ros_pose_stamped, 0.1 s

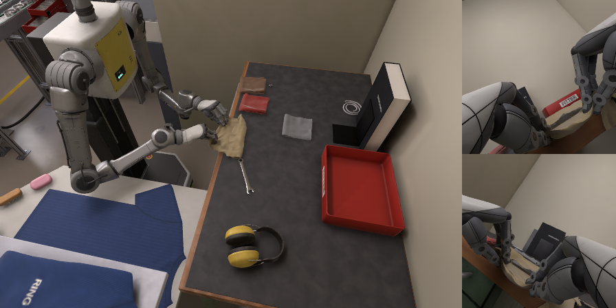R 527 -117 933, 61 33 -71, 69 20 69, 0, tips 18 47 135, 29 52 135, 5 52 136, -11 51 131. L 552 -21 934, 73 -34 -60, -58 15 -80, 0, tips 17 -42 135, 26 -54 136, 7 -54 136, -11 -52 131. Base. Camera 761 -887 1820, -12 61 -78, 98 19 -1
right_pose: {position: {x: 0.5273, y: -0.1167, z: 0.9328}, orientation: {x: 0.533, y: 0.757, z: 0.339, w: 0.167}}
right_gripper: {position: 0.0000}
right_thumb: {thumb_x: 0.0178, thumb_y: 0.0467, thumb_z: 0.1349}
right_index: {index_x: 0.0289, index_y: 0.0519, index_z: 0.1349}
right_middle: {middle_x: 0.0050, middle_y: 0.0524, middle_z: 0.1362}
right_ring: {ring_x: -0.0113, ring_y: 0.0512, ring_z: 0.1314}
left_pose: {position: {x: 0.5518, y: -0.0211, z: 0.9344}, orientation: {x: -0.522, y: 0.726, z: -0.390, w: 0.221}}
left_gripper: {position: 0.0000}
left_thumb: {thumb_x: 0.0170, thumb_y: -0.0418, thumb_z: 0.1355}
left_index: {index_x: 0.0260, index_y: -0.0537, index_z: 0.1355}
left_middle: {middle_x: 0.0069, middle_y: -0.0541, middle_z: 0.1357}
left_ring: {ring_x: -0.0112, ring_y: -0.0515, ring_z: 0.1309}
base: {forward: 0.0000, left: 0.0000, turn_left: 0.000}

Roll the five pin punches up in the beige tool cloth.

right_pose: {position: {x: 0.5272, y: -0.1165, z: 0.9328}, orientation: {x: 0.533, y: 0.757, z: 0.338, w: 0.167}}
right_thumb: {thumb_x: 0.0214, thumb_y: 0.0742, thumb_z: 0.1226}
right_index: {index_x: 0.0209, index_y: 0.0381, index_z: 0.1290}
right_middle: {middle_x: 0.0059, middle_y: 0.0438, middle_z: 0.1311}
right_ring: {ring_x: -0.0113, ring_y: 0.0508, ring_z: 0.1309}
left_pose: {position: {x: 0.5508, y: -0.0199, z: 0.9338}, orientation: {x: -0.531, y: 0.732, z: -0.372, w: 0.212}}
left_gripper: {position: 0.0004}
left_thumb: {thumb_x: 0.0190, thumb_y: -0.0628, thumb_z: 0.1275}
left_index: {index_x: 0.0220, index_y: -0.0427, index_z: 0.1305}
left_middle: {middle_x: 0.0065, middle_y: -0.0490, middle_z: 0.1330}
left_ring: {ring_x: -0.0112, ring_y: -0.0511, ring_z: 0.1304}
base: {forward: 0.0001, left: -0.0001, turn_left: 0.000}
